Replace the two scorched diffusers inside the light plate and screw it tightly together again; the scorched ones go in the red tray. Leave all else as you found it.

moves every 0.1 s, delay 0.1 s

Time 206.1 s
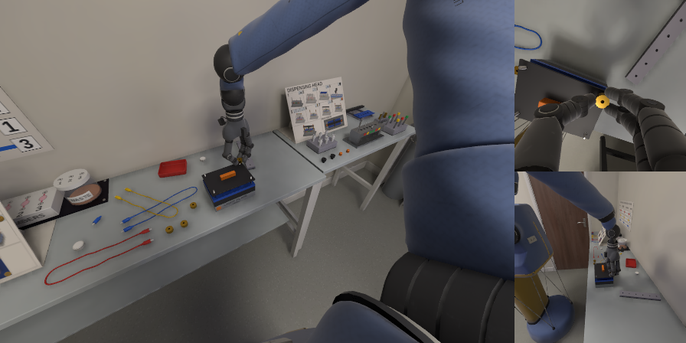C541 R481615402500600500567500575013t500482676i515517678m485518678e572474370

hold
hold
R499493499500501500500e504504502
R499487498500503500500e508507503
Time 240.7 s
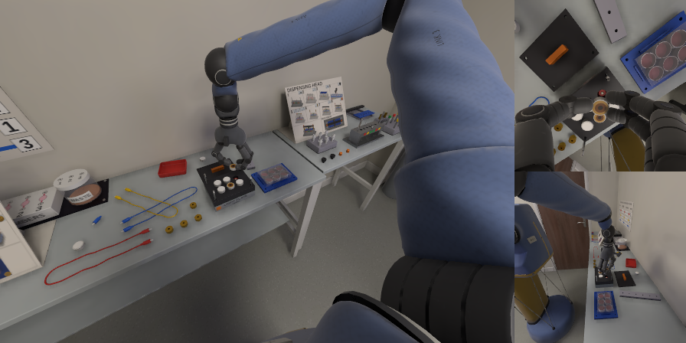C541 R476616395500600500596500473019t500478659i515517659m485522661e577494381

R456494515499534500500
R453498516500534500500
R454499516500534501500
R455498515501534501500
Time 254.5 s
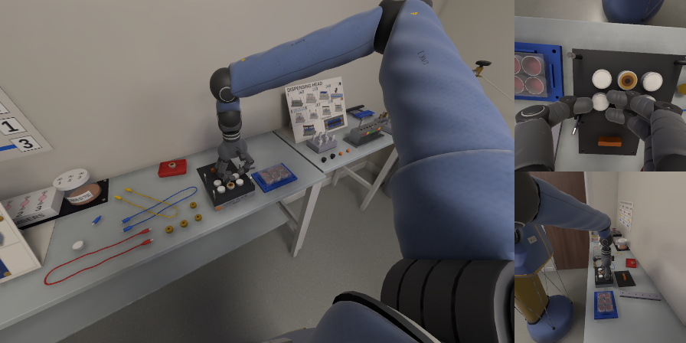C541 R478628392500600500413499451019t500478659i515519660m485519661e580506385

Rt500497500i500503500m500503500
Rt500496500i500504500m500504500
Rt500498500i500504500
Rt500500499i500502500
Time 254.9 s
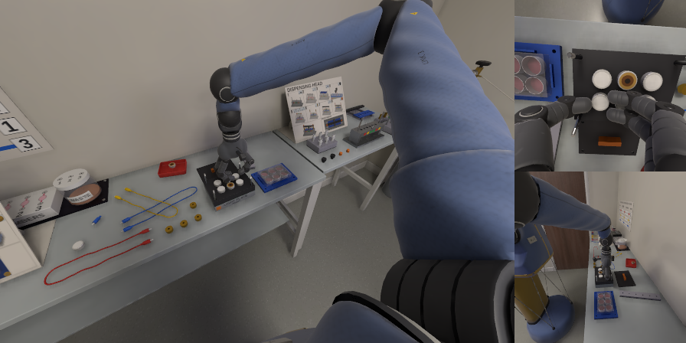C541 R478628392500600500413499451024t500475659i515521660m485522661e580506385

hold
hold
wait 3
R499491499
R499482499e503491496
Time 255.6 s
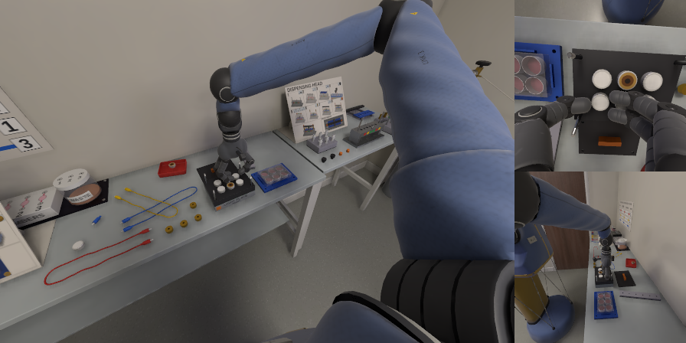C541 R478628392500600500413500451026t500475658i515523660m485523661e580506385

R499477498500498500500e503486494
R499475498500495500500t500499500i500502499m500502499
R499473498500486500500
R499472496500476500500i500502500
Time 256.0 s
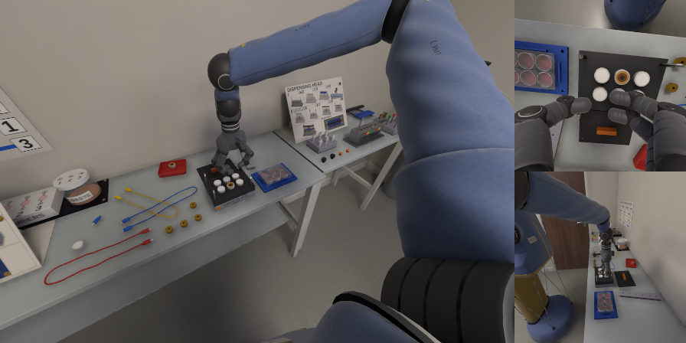C541 R478618392499600500416499445027t500475658i515524660m485524660e581500383

R498475490500470499500
R497482482500468499500e497484493
R496492476500467500500e496488495
R496501473499467500500e495495499
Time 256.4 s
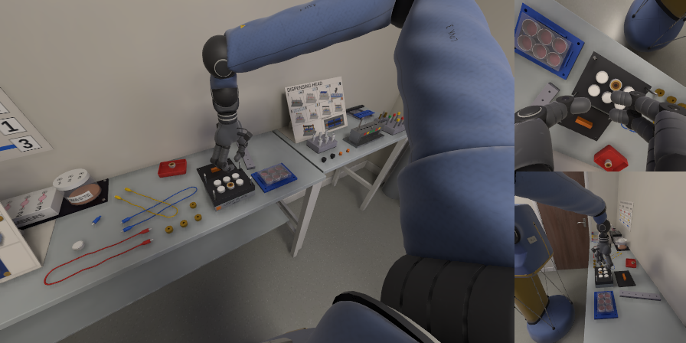C541 R477609387500600500450500413028t500474658i515525660m485525660e581492379

R496511479499468500500
R498519486500470500500
R499523492500478500500
R499523497500486500500
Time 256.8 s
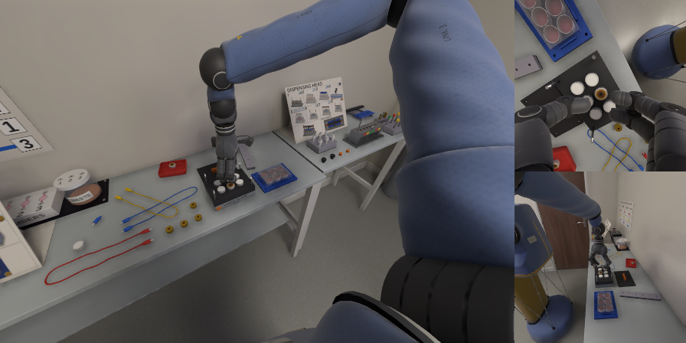C541 R476616379500600500495500400028t500474658i515525660m485525660e578492380

R500520499500493500500e496511505
R500515498
R499508498
hold
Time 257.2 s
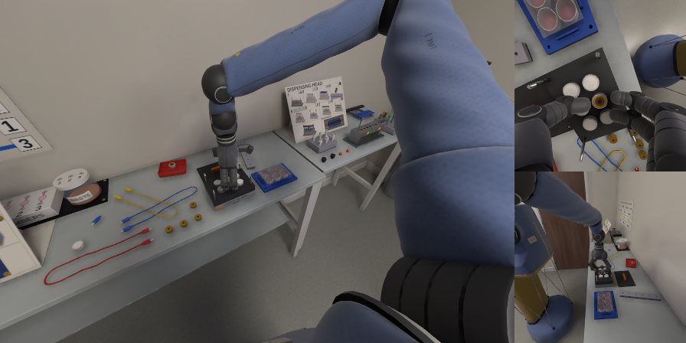C541 R476624379500600499504499400028t500474658i515525660m485525660e576496382

hold
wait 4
R500500499
R500502499
R500503499
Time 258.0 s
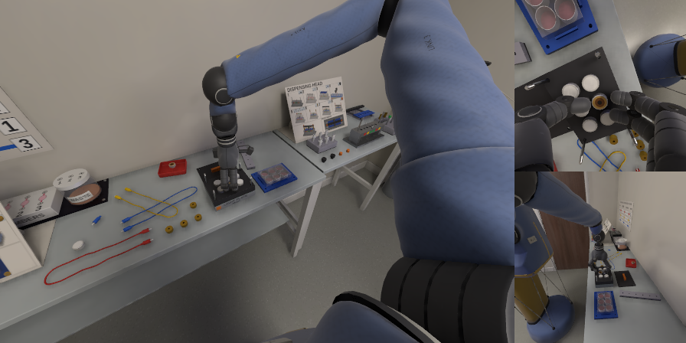C541 R476625379500600499504499400028t500474658i515525660m485525660e576497383

R500503498
R500503498
R500504499
R499504499
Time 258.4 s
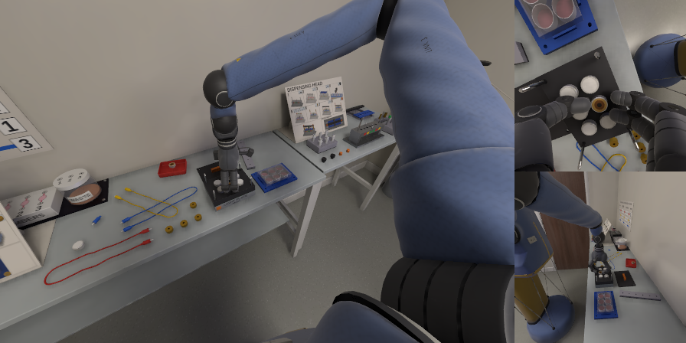C541 R477627379500600499504499400028t500474658i515525660m485525660e576498383

R499503499
R500502499
hold
hold
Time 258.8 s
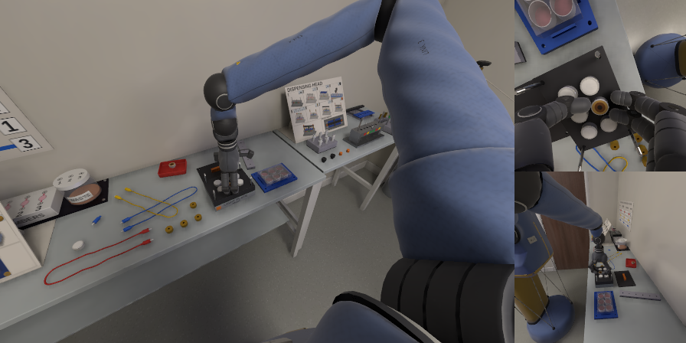C541 R477629379500600499504499400028t500474658i515525660m485525660e575499384

hold
R499499498t500505500i500495500m500495500
hold
Rt500505500i500495500
Rt500499500i500495500m500495500
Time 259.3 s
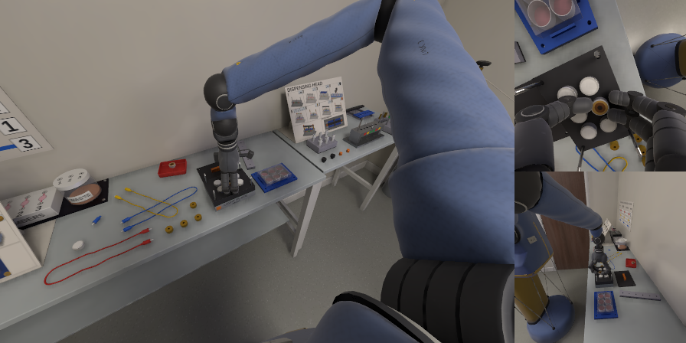C541 R476629379500600499504499400022t500477659i515521660m485522660e575499384

Rt500499499i500500499m500499499
Rt500501498i500499499m500498499
Rt500503498
Rt500504498i500498499m500498499
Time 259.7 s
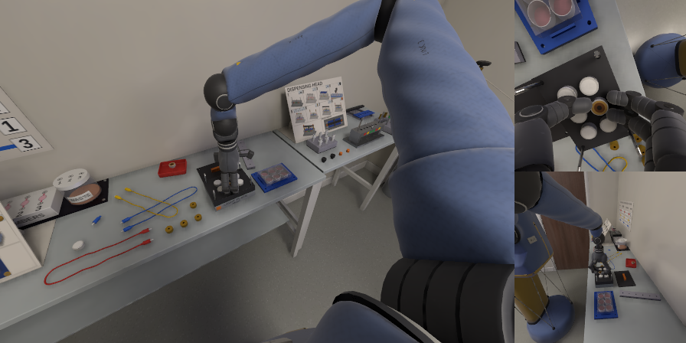C541 R476629379500600499504499400021t500476658i515519659m485521660e575499384

R499500499t500504499m500497499
hold
R500500499m500496499
Ri500499500
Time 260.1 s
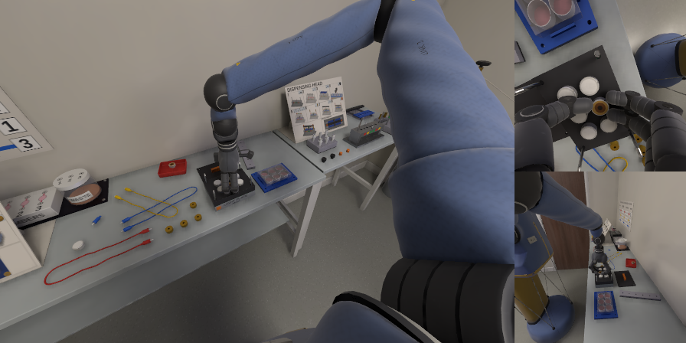C541 R476629379500600499504499400020t500478658i515517659m485522660e575500384

hold
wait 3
R500493498
R500485498
R499480499m500495498
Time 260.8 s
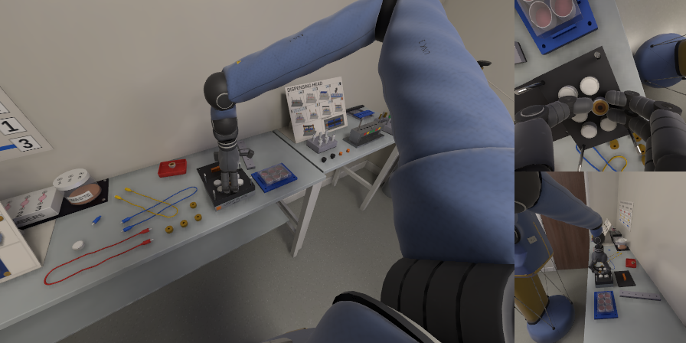C541 R477627379500600499504499400019t500478658i515517659m485522661e576499384

R498478499500501500500
R496475500500505500500
R492474503500510499500e497487495
R478478510500515499500e482489499
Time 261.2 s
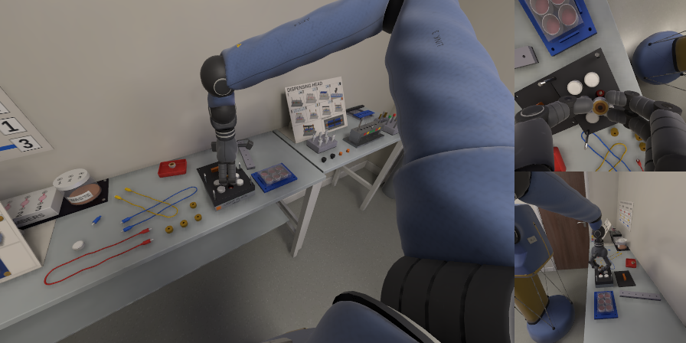C541 R476618379500600499499499400019t500478658i515517659m485522661e578495381

R462483518500519500500e468495503
R454491522500520500500
R453497523500519500500
R453499524501519500500
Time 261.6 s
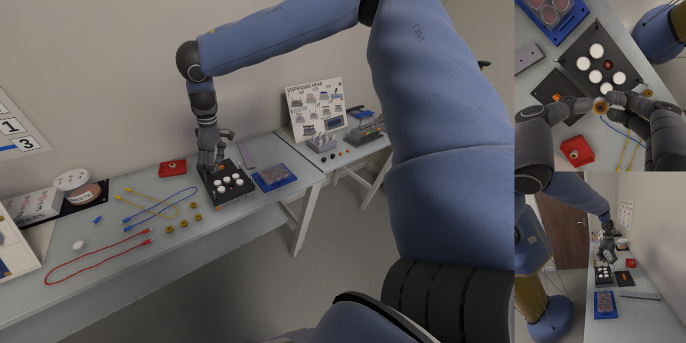C541 R459612388500600499471499404019t500478658i515517659m485522661e565492382

R453499524501519500500e455508504
R452499523501519500500e454507502
R452499523502519501500
R452498523502518501500
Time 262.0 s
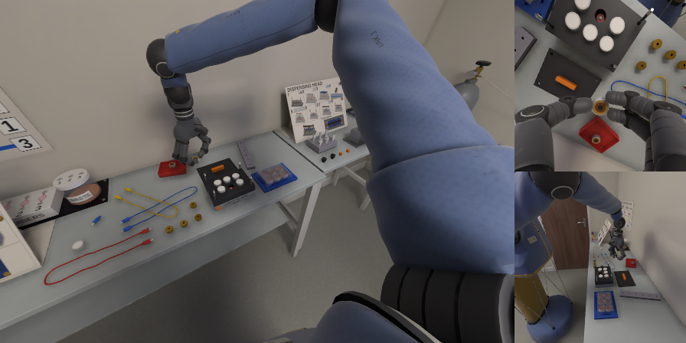C541 R438612399501600498444499417019t500478658i515517659m485522661e544495384

R453500524501518500500t500503499i500499500m500494497e452512498
R452500524501519500500e447502490
R453502523502520501500e447505489
R457511521502522501500e454520495
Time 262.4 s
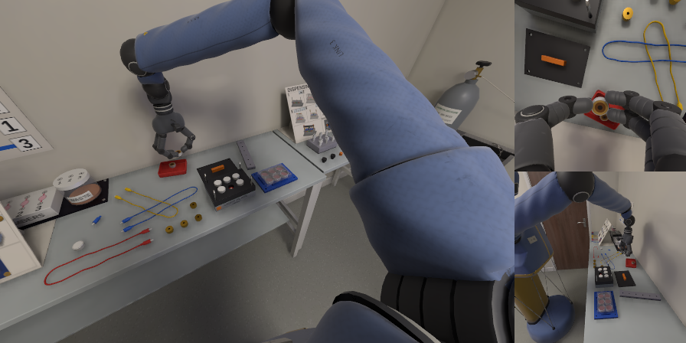C541 R417612410500600498422499437019t500478659i515516659m485522660e522498381

R465525517501523501500e461533501
R479538511502522501500e475537506
R492543504502519500500
R499535500502513501500
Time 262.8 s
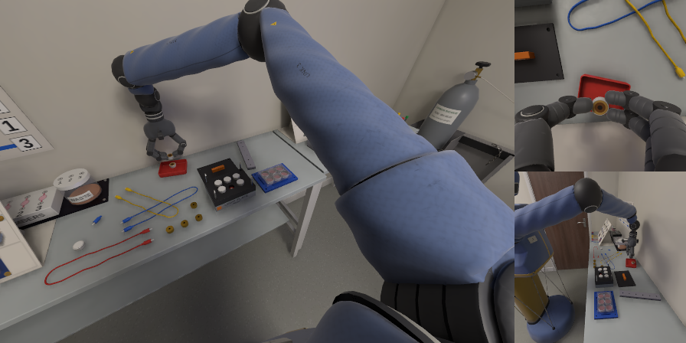C541 R405625417500600499406500467019t500477659i515516659m485521660e505509381

R500523498501508501500
R501511498501504500500
hold
hold
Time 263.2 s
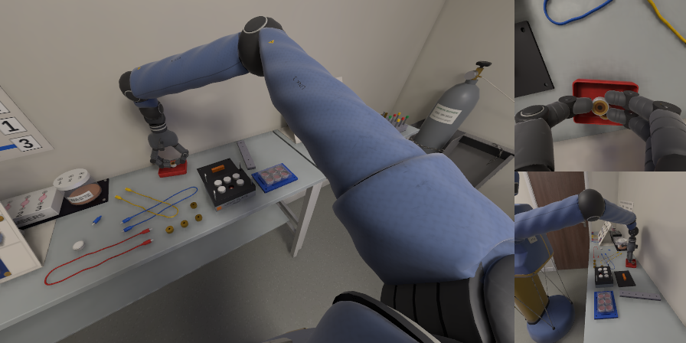C541 R404634416500600500403500477019t500477659i515516659m485521660e504517383

R500499498500500501500
hold
hold
hold
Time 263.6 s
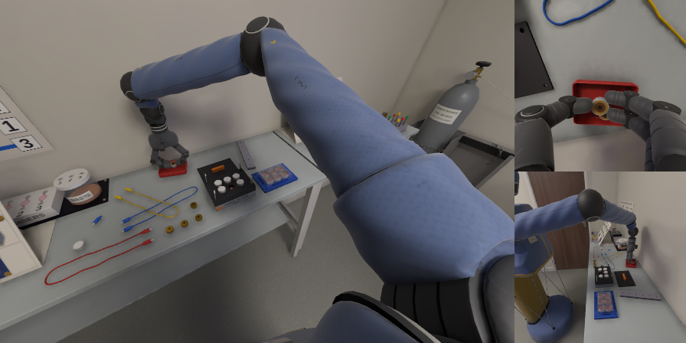C541 R404634416499600500403499477019t500477659i515516659m485521660e505518383

R499500499
R499502500
R499503500
R500504499
R500504499
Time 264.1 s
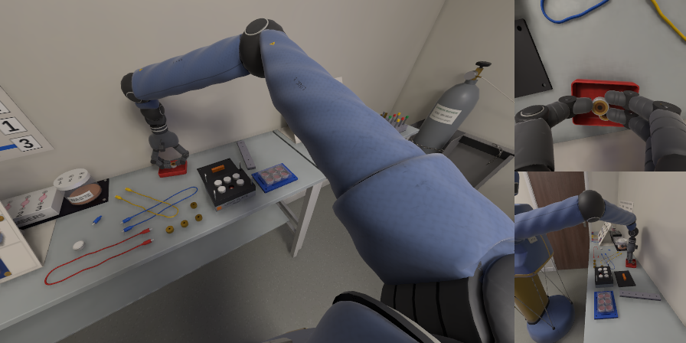C541 R404636417499600499403499477019t500477659i515516659m485521660e505518384

R500504499
R499503499
R499504498
R500504498
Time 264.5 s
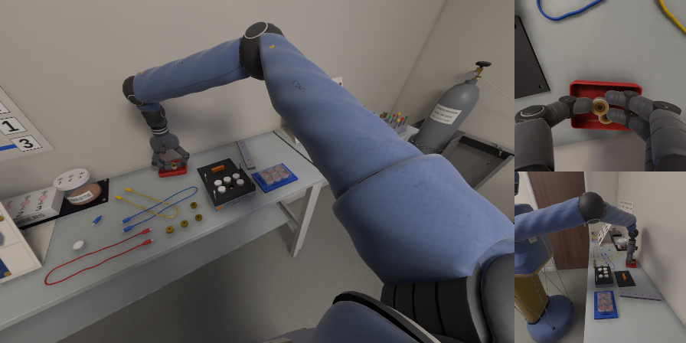C541 R404638417499600499403499477019t500477659i515516659m485521660e505520384

R500504499
R500502499t500502500m500497499
Rt500501500m500499500
Rt500498500i500502500m500502500
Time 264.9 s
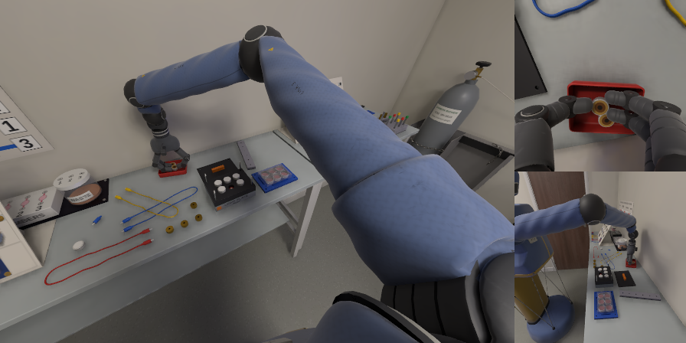C541 R404640417499600500403499477019t500477659i515516659m485521660e505521384

Rt500497499i500503500m500503500
Rt500496500i500504500m500504500
Rt500497500
Rt500499500
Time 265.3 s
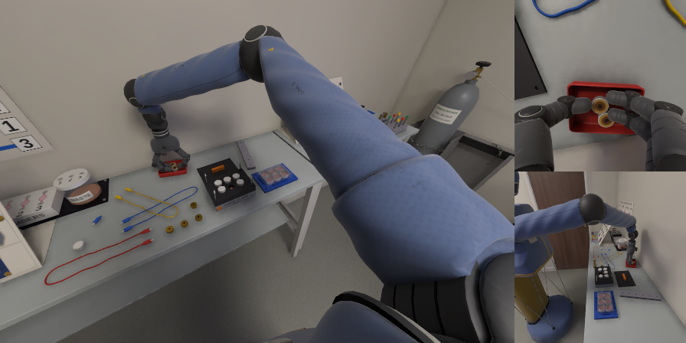C541 R404640417499600500403499477023t500475659i515518659m485524660e505521384

hold
Rm500501500
hold
hold
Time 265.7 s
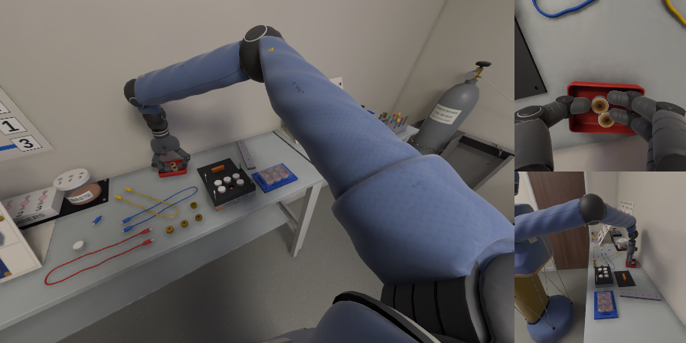C541 R404640417499600500403499477026t500474659i515520659m485525660e505521384

hold
hold
R500490499
R500480498t500498500i500505500m500502500e496489496
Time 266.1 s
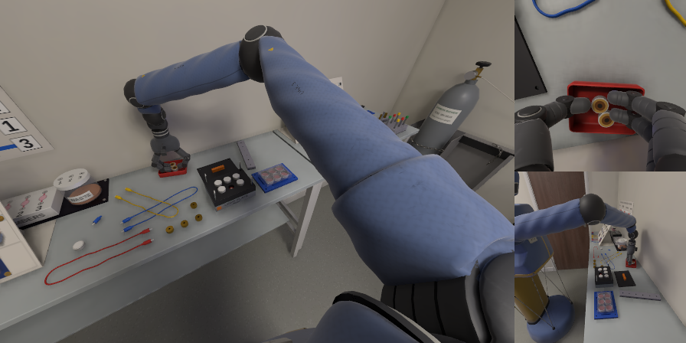C541 R404640417499600500403499477026t500474658i515520659m485526660e505521384

R499471497500501500500i500505501m500501500
R496466493500503500500i500505501
R489472478500504500500m500499500
R481481463500504499500e484486489
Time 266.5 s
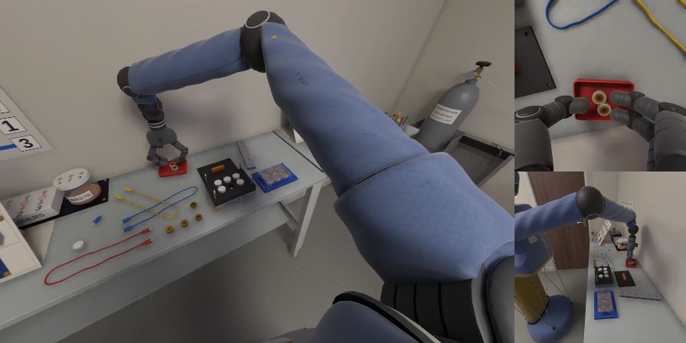C541 R404629416499600500402499479031t500472658i515524659m485527660e506514383

R477491454500504499500e478484486
R475496451500504500500e479491488
R476499451500504500500t500501500e480501491
R476499452500504500500e479505492
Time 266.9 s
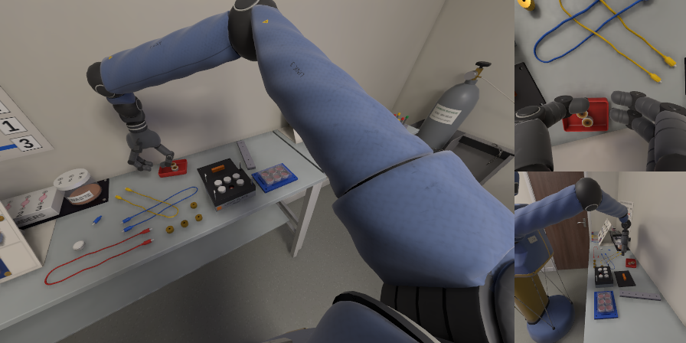C541 R395624397499600500401499486031t500472658i515525659m485526660e499507378

R476499452499504500500e478505491
R476499451499504500500e476505490
R475499450500504500500e476506489
R475499451500504500500e473497483
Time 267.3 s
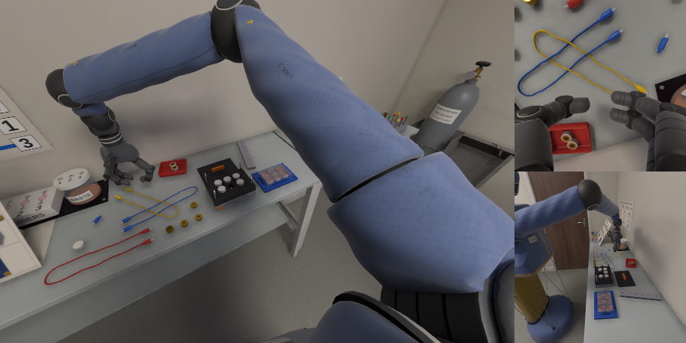C541 R384624376500600500400500492030t500473658i515525659m485526660e490508373

R476499451499504500500e472490479
R476498451500504500500e473495480
R476499451500504501500e473503483
R476500451499504501500
